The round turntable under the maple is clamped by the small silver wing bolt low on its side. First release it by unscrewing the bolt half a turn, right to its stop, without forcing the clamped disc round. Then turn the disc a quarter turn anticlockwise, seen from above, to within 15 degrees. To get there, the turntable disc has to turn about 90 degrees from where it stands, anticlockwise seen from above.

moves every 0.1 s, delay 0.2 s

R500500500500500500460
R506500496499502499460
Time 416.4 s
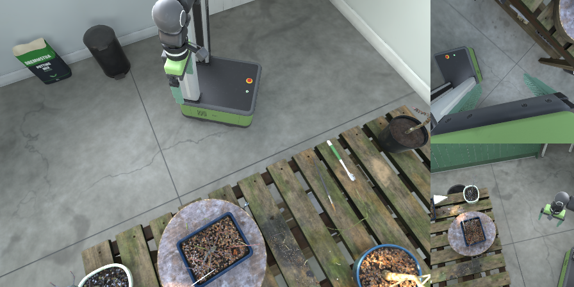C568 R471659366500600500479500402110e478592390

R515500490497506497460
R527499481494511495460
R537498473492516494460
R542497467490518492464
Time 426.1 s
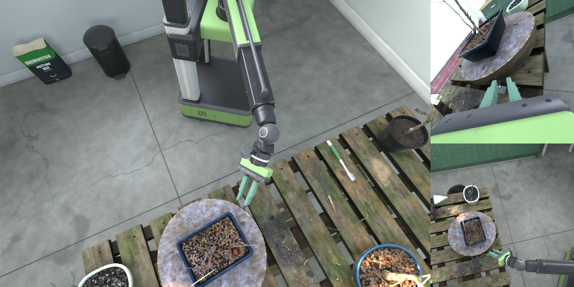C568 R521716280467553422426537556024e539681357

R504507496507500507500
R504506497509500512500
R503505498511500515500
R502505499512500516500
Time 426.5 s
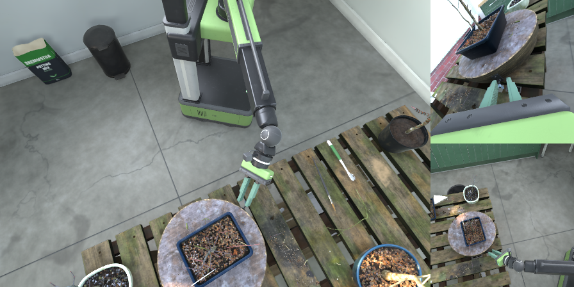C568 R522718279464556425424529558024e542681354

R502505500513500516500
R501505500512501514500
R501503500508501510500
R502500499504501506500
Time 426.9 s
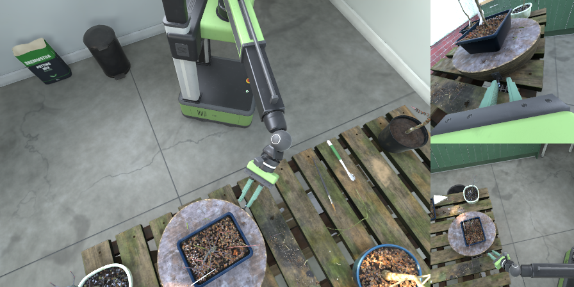C568 R523718279453556432420507560024e549681349

R504500498501500503500
R506499497
R505500496
R504501496501500500500
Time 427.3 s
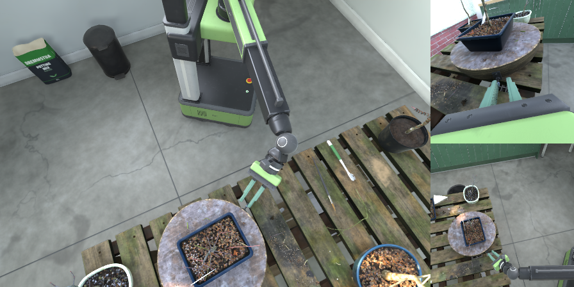C568 R524718279450555434421501561024e552681348

hold
hold
hold
R499500501502500502476
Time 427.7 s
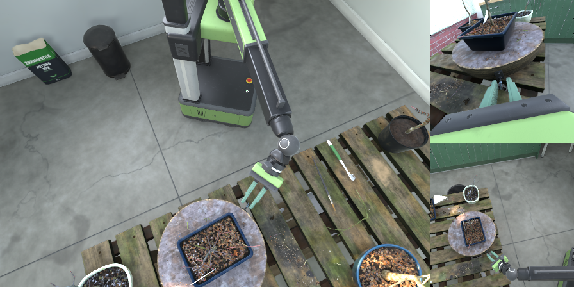C568 R525718278450556434421500561024e553681346

R499500501504500504500
R499500500507500508500
R500501499511500512500
R501501499513500514500
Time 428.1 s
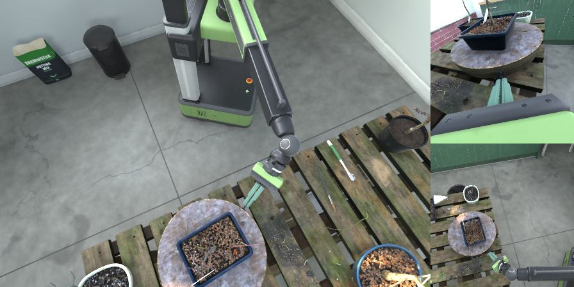C568 R524718278447556436421494561003e554681345

R501501498515501514500
R500501498516501513500
R500501498517502513500
R499502498517502512500
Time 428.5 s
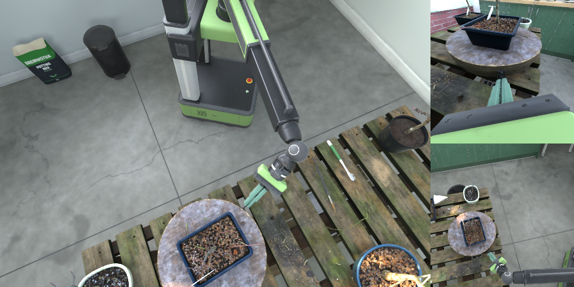C568 R525718278437556446424472559003e561681338

R499502498517502510500
R499501498514501508500
R499501498511499506500
hold
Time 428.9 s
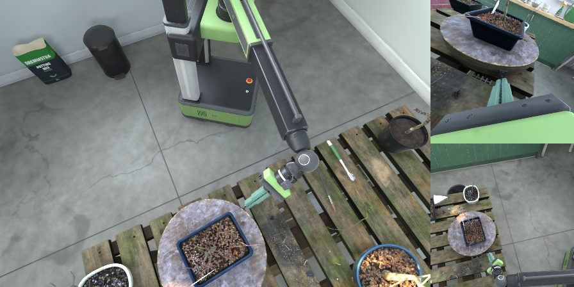C568 R525718278429556457430452553003e566681330

R498501499504499502500
hold
hold
hold
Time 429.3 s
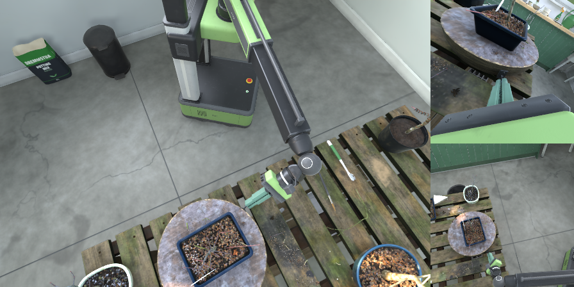C568 R525718278428556459431447549003e567681329

R500499498500501501511
R502496496498500502500
R504492496497500503500
R507489497495499503500
R506489498493498502500
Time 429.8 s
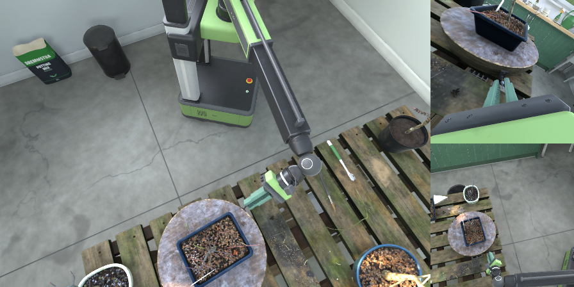C568 R525718277427555459431447550014e568681329

R505489498490497501500
R503492499492497500500
hold
R501499500
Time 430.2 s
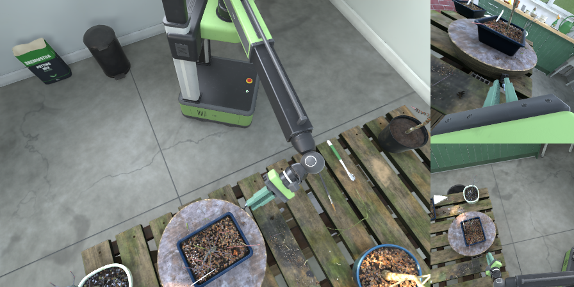C568 R527714276427550452431450553014e569681333

hold
hold
R500498500
R500492500e500492500
R500484500e500484500
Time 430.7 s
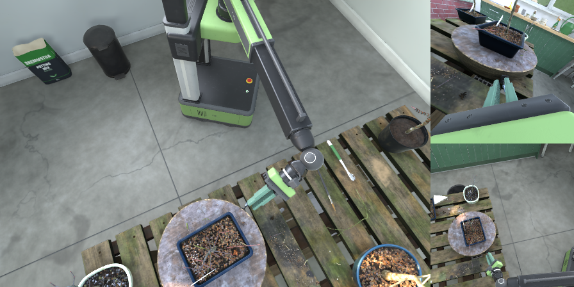C568 R527714276428549450431451553014e569681333

R500474500e501477500
R500467500e502473501
R500466500e502472501
R500468500e501472501
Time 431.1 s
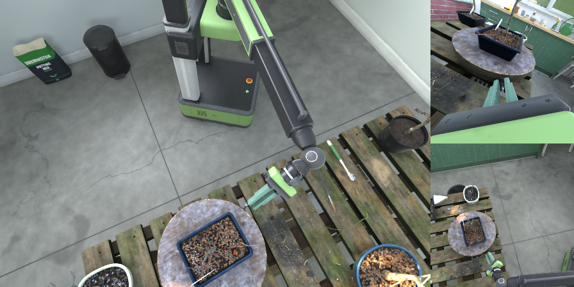C568 R527708276428548450431451553014e569674333

R500470500e500472500
R500470500e500472500
R500472500e500472500
R500479500e499476499
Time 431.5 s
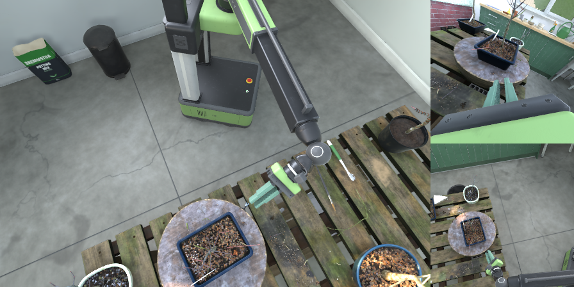C568 R527697276427547450431451553014e569664334

R500488500e499485499
hold
hold
hold
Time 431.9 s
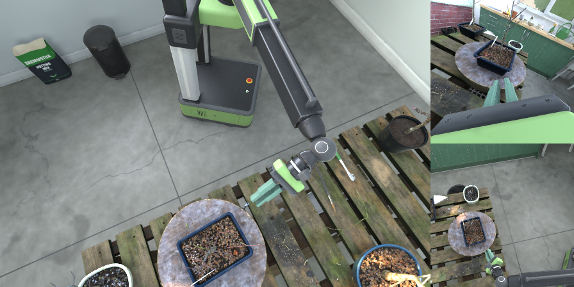C568 R527690276428548450431451553014e569658333

R500504495498499496500
R500508490496497492500
R499513485494495487500
R498515482493494484500
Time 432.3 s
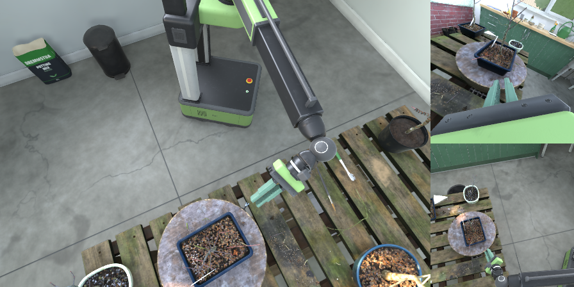C568 R527692275430550449428455553014e568658333

R498517480493494482500
R497518479495495481500
R496519480496495480500
R496520481498496480500
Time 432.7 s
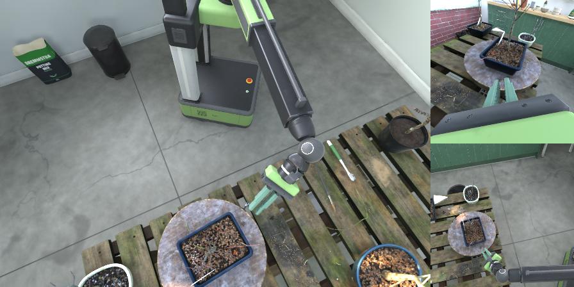C568 R527697268445559441418474551014e558658332

R495522484501496480500
R496523486504497481500
R497521491506498485500
R500516496506499490500
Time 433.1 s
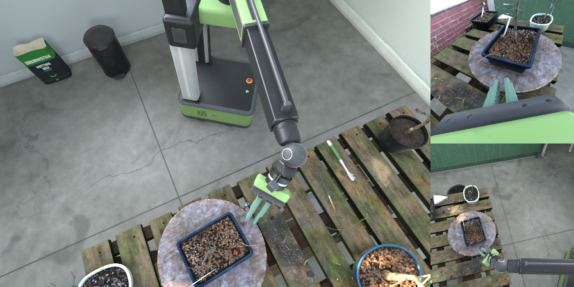C568 R525705262463570439412494547014e546658328

R500509499504499494500
R500505501
hold
hold
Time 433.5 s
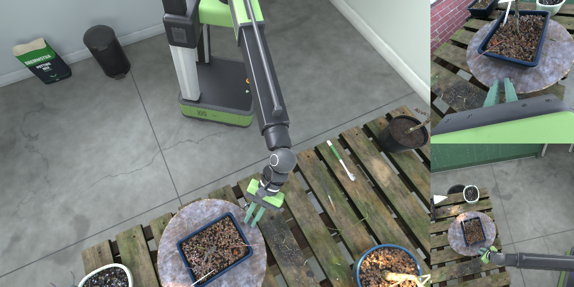C568 R525708261470575441411500546014e542658325

hold
hold
R496505504502498499500
R490505511502494499500
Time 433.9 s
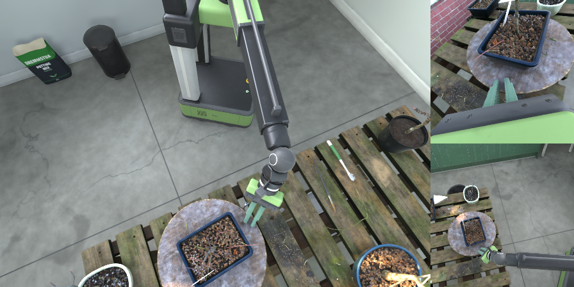C568 R525708261470575441411500545014e542658325

R481505519502490499500
R473505524502487499500
R466505525502485499500
R463505523502483499500
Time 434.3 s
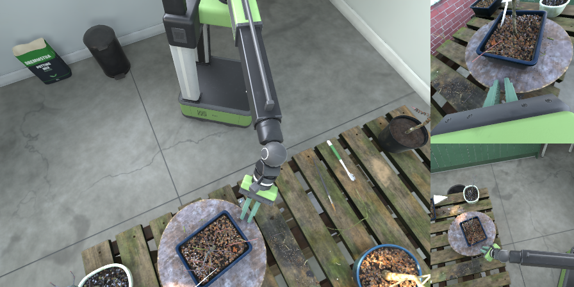C568 R519708267476575438407500536014e533658333

R460505520502483499500
R459505516502483500500
R457505512502483500500
R457505508503483500500
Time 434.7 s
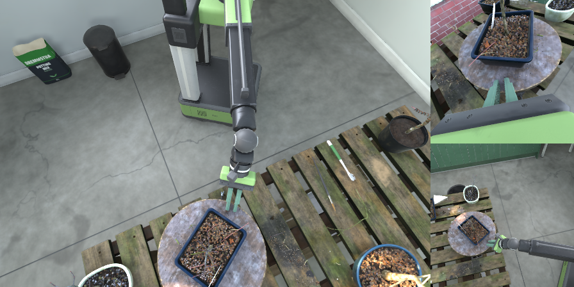C568 R506708274489575434401500516014e514658342

R455505504503483500500
R455505500503483500500
R454505496502483500500
R455505493502484500500
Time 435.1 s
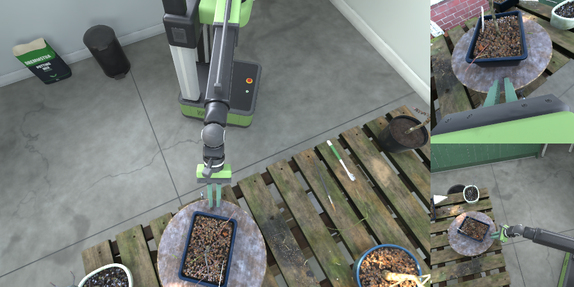C568 R491708276503575433400500495014e492658345

R456505489503484500500
R458505487503484501500
R462505486503485501500
R468505486503487501500
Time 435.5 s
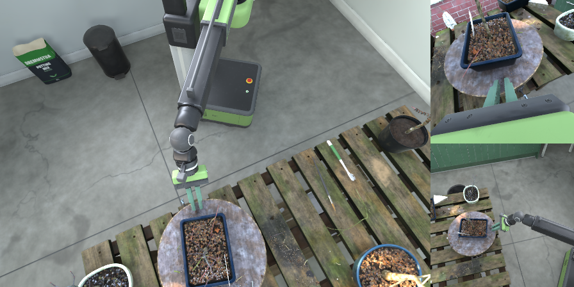C568 R477708272517574435403500475014e471658339

R476505490503490501500
R482505493502494501500
R488503497501497501500
R492499500499499500500
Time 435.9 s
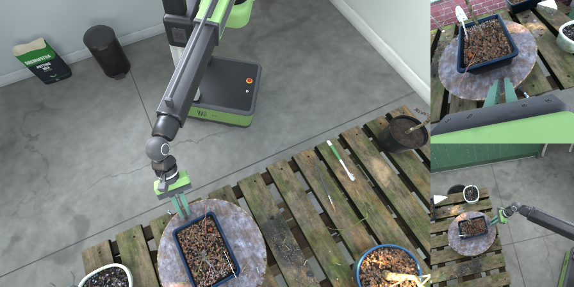C568 R469708267526574438407500462014e459658333

R496493502496500498500
R499487502493501497500
R501488502494500498500
hold
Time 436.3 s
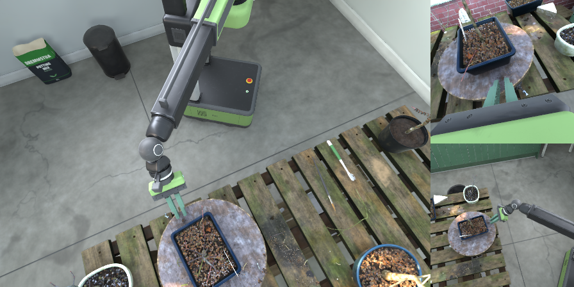C568 R467706267528571435408500461014e456658335

R500498500
hold
hold
R496495506497500499540
R491489512495500498540
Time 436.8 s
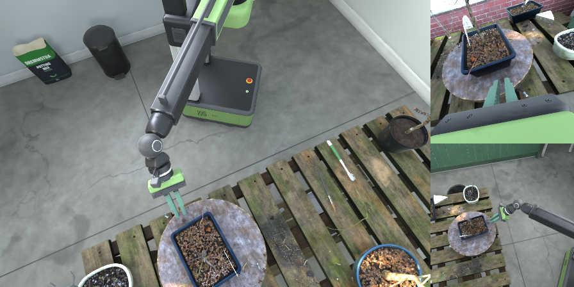C568 R467704268528568433408500461014e456658336

R484482521491500496540
R480478526489500495539
R481479525490500496500
R485483520492500497500
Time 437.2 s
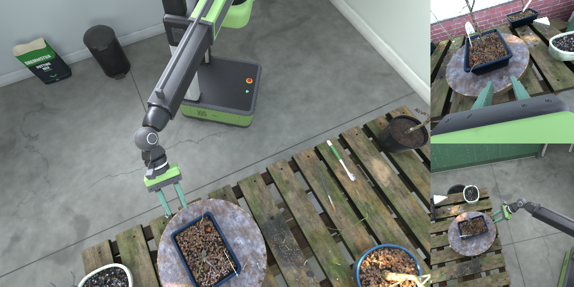C568 R462699273531561427408500461054e450658345

R491490512495500498500
hold
R499498501
hold
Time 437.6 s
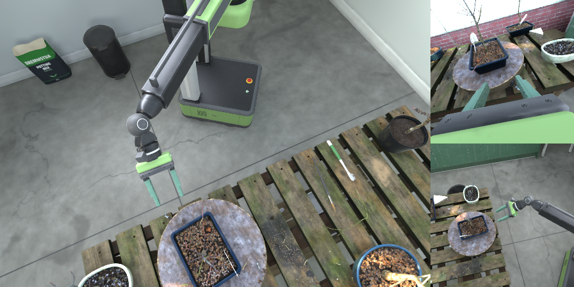C568 R458695279532555423408500461070e446658353

hold
hold
hold
hold
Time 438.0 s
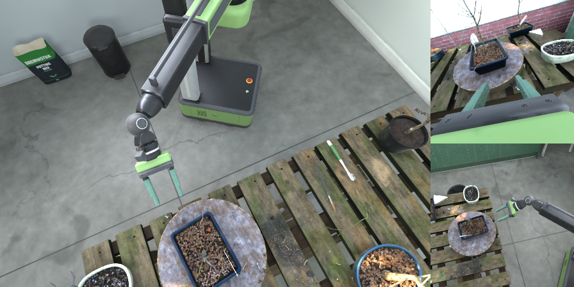C568 R458695279532555423408500461070e446658353

hold
hold
hold
hold
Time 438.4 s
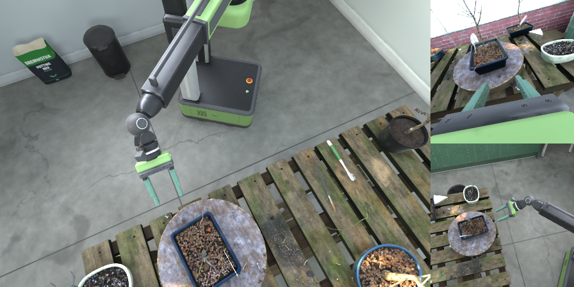C568 R458695279532555423408500461070e446658353

hold
hold
hold
hold
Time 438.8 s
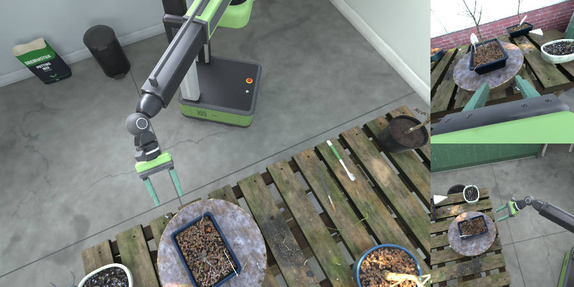C568 R458695279532555423408500461070e446658353

done
